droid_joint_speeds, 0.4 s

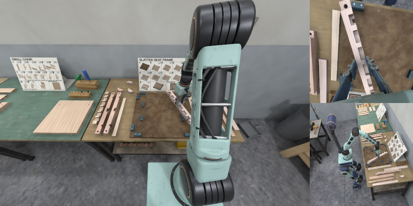R joints -6 30 -15 108 10 43 -37, 497 -47 114, 0 -1 -100, -39 92 -1, 31. Torso joints 356. Base. Head 0 49. Camera -2 135 689, 66 0 -75, 0 -100 0

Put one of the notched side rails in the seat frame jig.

[0.15, 0.17, -0.17, -0.04, 0.22, -0.09, 0.44, 0.83, 0.000, 0.000, 0.000, 0.000, 0.00, 0.00]
